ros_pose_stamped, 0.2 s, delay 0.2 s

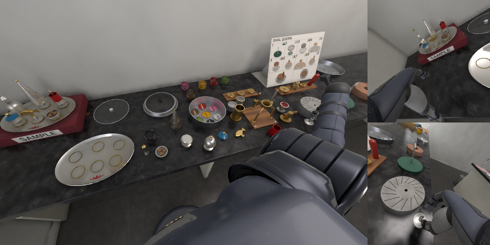R 107 -893 73, 16 -13 -98, -61 -79 0, 30, tips 15 24 125, 24 69 126, 6 69 125, -10 40 66, -21 39 59. L 561 450 174, 0 0 -100, -100 0 0, 96, tips 15 12 123, 23 -106 124, 6 -106 125, -10 -40 66, -22 -39 60. Base. Head -34 52. Camera 112 -42 605, 51 -35 -79, -56 -83 0
right_pose: {position: {x: 0.1072, y: -0.8926, z: 0.0731}, orientation: {x: 0.942, y: -0.319, z: 0.098, w: 0.034}}
right_gripper: {position: 0.0296}
right_thumb: {thumb_x: 0.0150, thumb_y: 0.0244, thumb_z: 0.1245}
right_index: {index_x: 0.0237, index_y: 0.0692, index_z: 0.1256}
right_middle: {middle_x: 0.0060, middle_y: 0.0689, middle_z: 0.1254}
right_ring: {ring_x: -0.0103, ring_y: 0.0398, ring_z: 0.0657}
right_little: {little_x: -0.0211, little_y: 0.0389, little_z: 0.0594}
left_pose: {position: {x: 0.5612, y: 0.4505, z: 0.1737}, orientation: {x: -0.706, y: 0.708, z: -0.002, w: 0.001}}
left_gripper: {position: 0.0960}
left_thumb: {thumb_x: 0.0151, thumb_y: 0.0123, thumb_z: 0.1230}
left_index: {index_x: 0.0233, index_y: -0.1055, index_z: 0.1243}
left_middle: {middle_x: 0.0062, middle_y: -0.1061, middle_z: 0.1253}
left_ring: {ring_x: -0.0097, ring_y: -0.0403, ring_z: 0.0661}
left_little: {little_x: -0.0217, little_y: -0.0387, little_z: 0.0598}
base: {forward: 0.0000, left: 0.0000, turn_left: 0.000}
head: {pan: -0.595, tilt: 0.906}

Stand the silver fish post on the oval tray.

right_pose: {position: {x: 0.1084, y: -0.8925, z: 0.0692}, orientation: {x: 0.941, y: -0.321, z: 0.098, w: 0.034}}
right_gripper: {position: 0.0298}
right_thumb: {thumb_x: 0.0152, thumb_y: 0.0243, thumb_z: 0.1245}
right_index: {index_x: 0.0239, index_y: 0.0688, index_z: 0.1257}
right_middle: {middle_x: 0.0060, middle_y: 0.0691, middle_z: 0.1255}
right_ring: {ring_x: -0.0104, ring_y: 0.0398, ring_z: 0.0657}
right_little: {little_x: -0.0214, little_y: 0.0388, little_z: 0.0591}
left_pose: {position: {x: 0.5614, y: 0.4503, z: 0.1736}, orientation: {x: -0.706, y: 0.708, z: -0.002, w: 0.000}}
left_thumb: {thumb_x: 0.0150, thumb_y: 0.0120, thumb_z: 0.1231}
left_index: {index_x: 0.0231, index_y: -0.1056, index_z: 0.1242}
left_ring: {ring_x: -0.0098, ring_y: -0.0406, ring_z: 0.0663}
left_little: {little_x: -0.0215, little_y: -0.0386, little_z: 0.0597}
base: {forward: -0.0001, left: 0.0000, turn_left: 0.000}
